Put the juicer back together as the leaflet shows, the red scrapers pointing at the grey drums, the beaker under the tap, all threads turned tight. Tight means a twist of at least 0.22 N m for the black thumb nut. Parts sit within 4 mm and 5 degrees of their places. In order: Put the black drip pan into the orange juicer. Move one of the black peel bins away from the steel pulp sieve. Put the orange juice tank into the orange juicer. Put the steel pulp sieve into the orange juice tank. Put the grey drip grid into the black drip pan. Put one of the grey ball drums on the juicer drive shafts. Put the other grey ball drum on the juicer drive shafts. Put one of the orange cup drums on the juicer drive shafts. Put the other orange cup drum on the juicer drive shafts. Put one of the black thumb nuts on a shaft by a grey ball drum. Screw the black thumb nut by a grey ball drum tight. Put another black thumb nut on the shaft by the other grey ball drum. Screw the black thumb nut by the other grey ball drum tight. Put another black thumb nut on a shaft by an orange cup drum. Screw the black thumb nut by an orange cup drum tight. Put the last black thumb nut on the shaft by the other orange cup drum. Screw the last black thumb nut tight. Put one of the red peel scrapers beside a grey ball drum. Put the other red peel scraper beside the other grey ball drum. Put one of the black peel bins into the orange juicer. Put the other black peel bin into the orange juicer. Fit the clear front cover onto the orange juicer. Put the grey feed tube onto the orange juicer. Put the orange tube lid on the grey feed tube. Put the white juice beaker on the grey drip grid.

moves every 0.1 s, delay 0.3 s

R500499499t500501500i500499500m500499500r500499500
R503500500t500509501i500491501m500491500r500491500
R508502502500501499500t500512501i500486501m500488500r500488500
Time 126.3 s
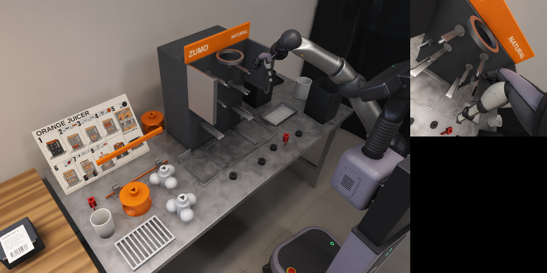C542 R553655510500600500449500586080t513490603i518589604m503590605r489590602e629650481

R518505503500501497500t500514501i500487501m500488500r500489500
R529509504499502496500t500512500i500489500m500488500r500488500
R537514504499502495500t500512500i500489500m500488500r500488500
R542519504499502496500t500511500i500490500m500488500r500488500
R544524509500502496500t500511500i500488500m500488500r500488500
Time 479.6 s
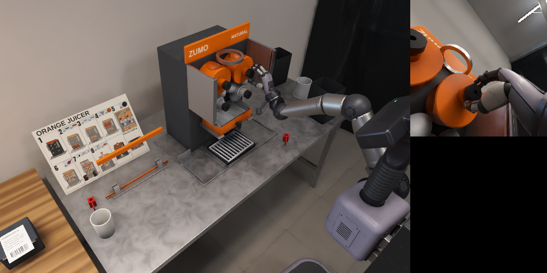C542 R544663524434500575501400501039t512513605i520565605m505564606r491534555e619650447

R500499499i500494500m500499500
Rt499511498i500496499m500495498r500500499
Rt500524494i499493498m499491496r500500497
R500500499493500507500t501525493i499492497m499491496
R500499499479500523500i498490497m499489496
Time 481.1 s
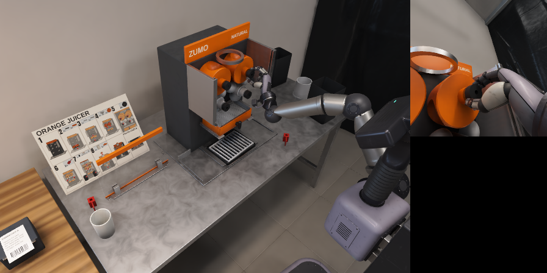C542 R544663524434500575555432548027t513518605i520557605m506557605r491535549e622652452

R500501499452500553500
R500501499453500553500
R500501499453500553500
R500501498453500553500
R500501498453500553500
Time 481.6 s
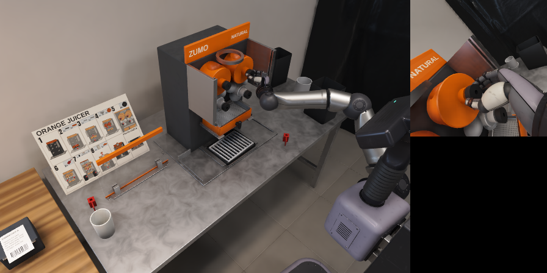C542 R544663524434500575573526564027t513518604i520557605m506557605r491536547e626655457

R499501498453500554500
R499501498453500554500
R499500498453499554500
R499500498453499553500
R499499498453499553500
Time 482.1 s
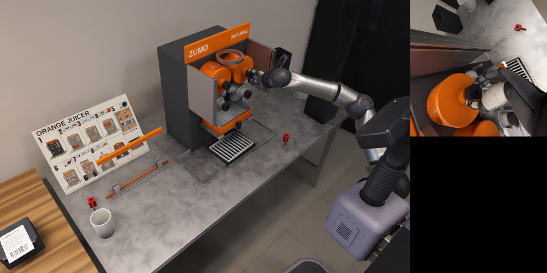C542 R544663524435500576522595520027t513518605i520557605m506557605r491536547e633661463

R499499498453499553500
R499499498453499554500
R499499498453500554500
R499499498453500554500
R499498498453500554500t505530490
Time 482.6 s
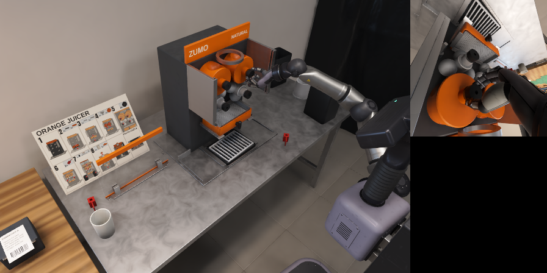C542 R544663524435500576451576458027t513518604i520557605m506557605r491536547e644672472

R500498498453499554500
R500498498453500554500
R500499498453500553500
R500499498453500553500t502517496i499493498m499492498
R500499498453500554500t500502500i500499500m500499500
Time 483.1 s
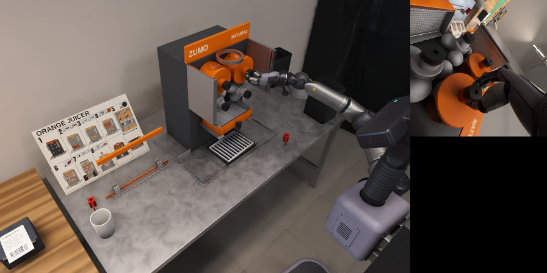C542 R544663524434500576425485435027t514518605i520557605m506557605r491536547e652690476

R501499499460500546500t500499500i500501500m500502500
R501500499474500531500t500498500i500503500m500503500
Rt501498500i500504500m500504500
Rt500494499i500507500m500507500r500499502
Ri499509500m500507500r500499504
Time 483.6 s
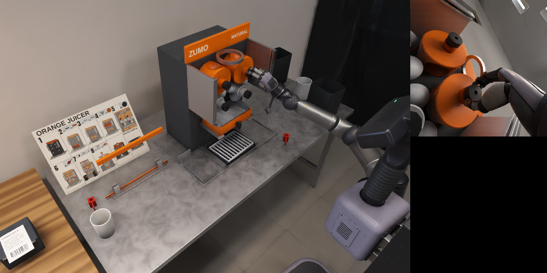C542 R544663524434501575468409473030t513515605i521558605m506558605r491536547e647710476

Rt499497500i499506500r500499504
Rt499500500i499502500m500502500r500499505
Rr500499504
R499499497r500499503
R498499497t500501500r500500502
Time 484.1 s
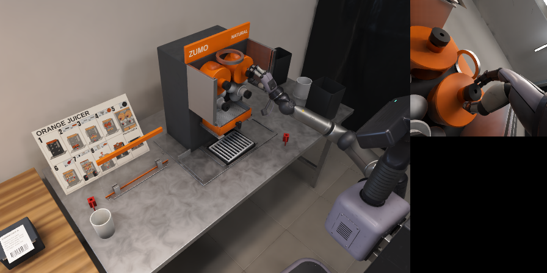C542 R544663525434500575481403483045t514510604i520568605m505567605r491535550e644714476

R498498497
hold
hold
hold
R499499498514500484500
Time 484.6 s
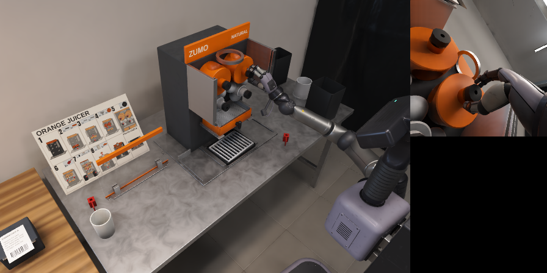C542 R544663524434500575481403483043t513511604i520568605m506567605r491534555e644714476

R499499497528500468500
R500499498539501456500
R501500499543500451500
R501500499544500450500
R501500500544500449500
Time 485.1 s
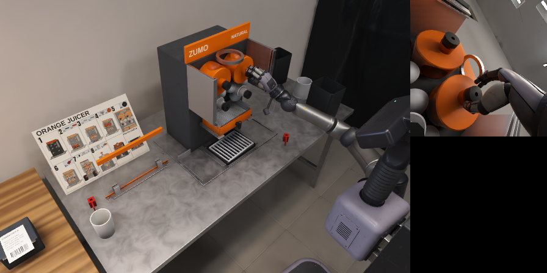C542 R543662524434500575462414466043t513511604i520568605m506567605r491534555e646710476

R501501500544501449500
R500500499544501449500
R500500499544500449500
R501500499544500449500
R501500499544500449500
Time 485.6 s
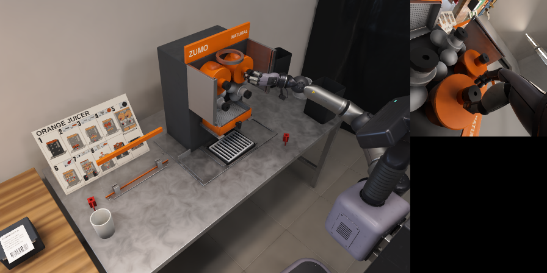C542 R543663524434499575425490435043t513511604i520568605m506567605r491534555e652691477

R501500499544501449500
R501499499544501449500
R501499499544501449500
R501499499544501450500
R500499499544501450500t500504500i500496500m500496500
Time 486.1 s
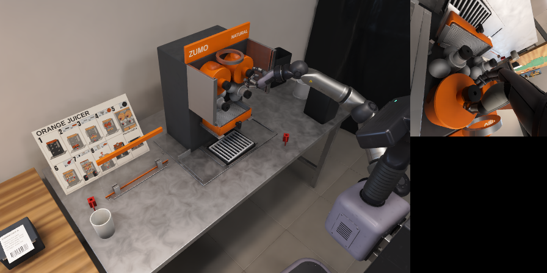C542 R543663524434499575450575457043t513511604i520568605m506567605r491534555e645674472

R500499499545501450500t500505500i500495500m500495500
R500498499542501452500i500495500m500495500
R500498499530500465500t499504500i500495500m500495500
R500499498517500480500t499499500i500495500m500495500
R500500499i500495500m500495500
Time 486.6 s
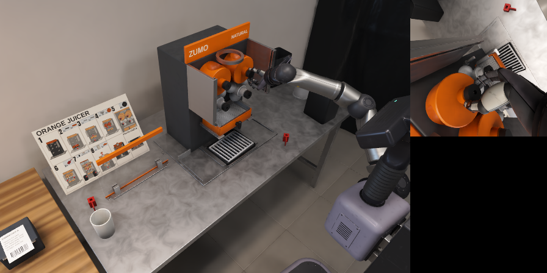C542 R544663524434499575516597515036t513515604i520564605m505563605r491534555e635662464

Ri501500500m500495500
Ri500501500m500497500
Rt501511499i499495499m500495498r500500499
R499499498492500510500t501518497i499491498m499493497r500500497
R499499498478500526500t501513497i499493498m500494497
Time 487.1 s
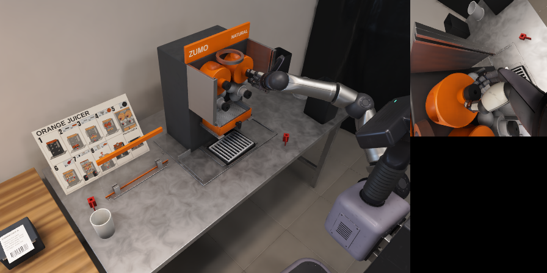C542 R544664524434500575539585534032t512514604i520560606m505557606r491534555e631658461

R499499498464500541500t501514497i499492498m500492497
R499499498456500549500t502517496i499491498m500491497r500500498
R499499498453500553500t502519496i499490498m499491497r500500498
R499498498452500554500t502522494i499490497m499490496r500500498
R500498498452500554500t503525493i498489497m499490496r500501498
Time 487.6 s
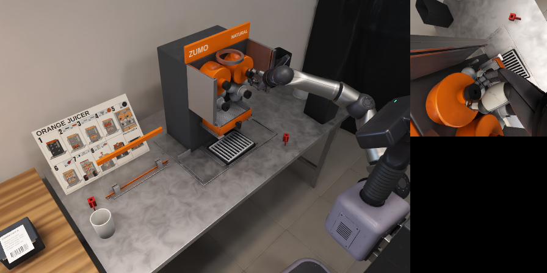C542 R544663524434500575512599511027t512517604i520558605m506556605r491534552e633660463

R500498498452500554500t503528491i498488496m500489495r500501498
R500499498452499554500r500501498
R500499498452499554500t504527491r500501498
R500499498452499554500
R500499498452500554500
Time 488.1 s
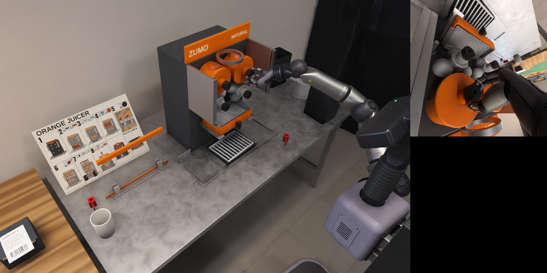C542 R543663524435500576443566451026t511517604i520557605m505555605r491535549e644672471

R500499498460500545500
R500500498475500529500
Rt509527492m499488495r500501499
hold
R500499497499500502500
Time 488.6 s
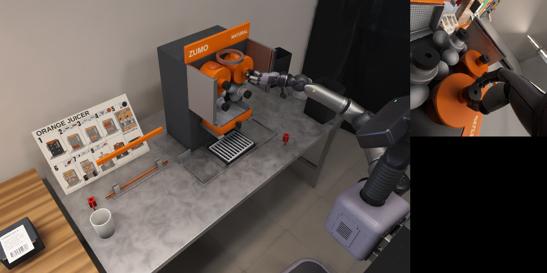C542 R544663524434501575426477436026t508518604i520557605m506556605r491536547e652689476

Rt511527492
hold
R499499497499500502500t512527491
R499499497492500509500
R499500497486500516500
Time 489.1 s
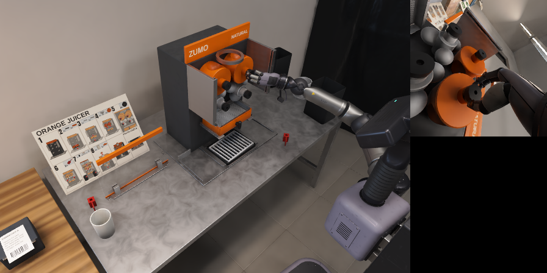C542 R544663524434500575429468438026t508518604i520557605m506557605r491537547e653693477

R500500497486500515500
R500500497491500510500t512527491
hold
Rt514527491i497487496
hold
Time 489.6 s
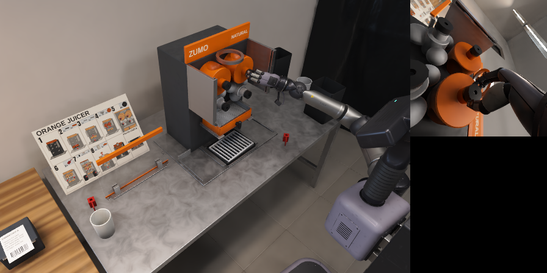C542 R544663524435500576434452443026t508517604i521557605m506557605r491537547e653696477

hold
R500499498500500500500
Rt515528491
hold
hold
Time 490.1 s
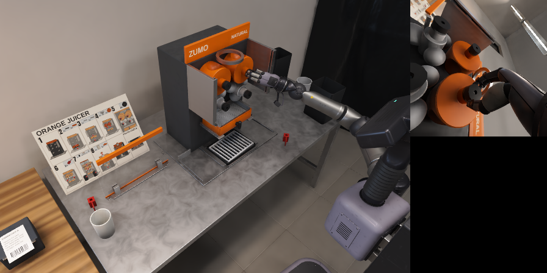C542 R544663524435500576435449444027t509517604i520557605m506557605r491537547e653697477

R500499498500500500500
hold
hold
Rt515528490
Rt511520495i498490498m499491497
Rt503506499i499497499m500497499
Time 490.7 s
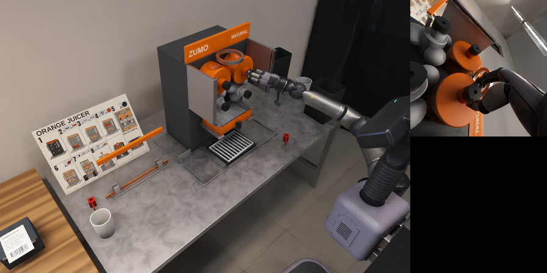C542 R544662524435500576434451443027t510517604i520557605m506556605r491537547e653697477

Rt500499500i500501500m500501500
Rt500498500i500502500m500502500
Rt501497500i500503500m500503500
Rt501496500i500504500m500505500
Rt502494500i500508500m500508500r500499504
Rt502497500i500506500r500497505
Rt502499500r500499504
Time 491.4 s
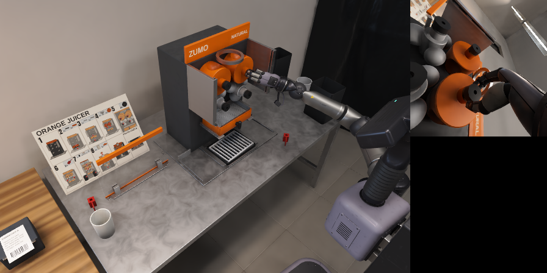C542 R544662524435500576434450443032t509514604i520560605m506559605r491537547e653697477

Rt501501500r500499504
Rr500499504
hold
hold
hold
